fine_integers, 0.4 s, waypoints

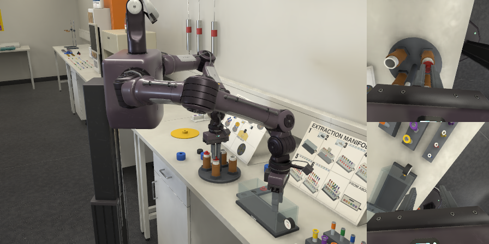R 556 -306 170, 0 0 -100, -37 -93 0, 53. L 354 173 123, 0 0 -100, -88 -47 0, 11. Base. Camera 355 -1365 810, -9 94 -32, 100 9 -2
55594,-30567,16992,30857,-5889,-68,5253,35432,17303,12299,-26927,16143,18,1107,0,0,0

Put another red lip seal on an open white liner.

55633,-30591,16944,30844,-6086,19,5253,35432,17303,11499,-26833,16302,-18,2807,18,12,0
